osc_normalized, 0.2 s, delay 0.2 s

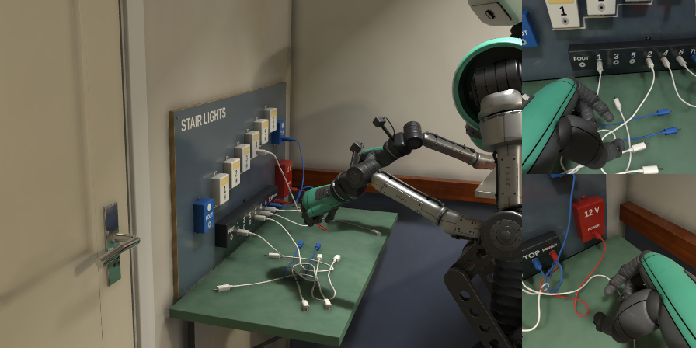R 455 -143 958, 43 41 -81, 70 -71 1, 14, tips 15 27 124, 16 68 125, 6 43 74, -10 40 66, -22 39 60. L 420 179 936, 19 -57 -80, -94 -33 0, 14, tips 15 -26 124, 15 -67 125, 6 -43 74, -10 -41 66, -21 -39 60. Base. Camera -159 1525 1389, 47 -85 -23, -87 -48 1

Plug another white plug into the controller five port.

[0.000, 0.000, 0.000, 0.000, 0.000, 0.000, 0.71, 0.000, 0.000, 0.000, 0.000, 0.000, 0.000, 0.000, 0.000, 0.000, 0.000, 0.000, 0.000, 0.000, 0.000, 0.000, 0.007, -0.026, -0.157, 0.000, 0.000, 0.000, 0.70, 0.000, 0.000, 0.000, 0.000, 0.000, 0.000, 0.000, 0.000, 0.000, 0.000, 0.000, 0.000, 0.000, 0.000, 0.000, 0.000, 0.000, 0.000]
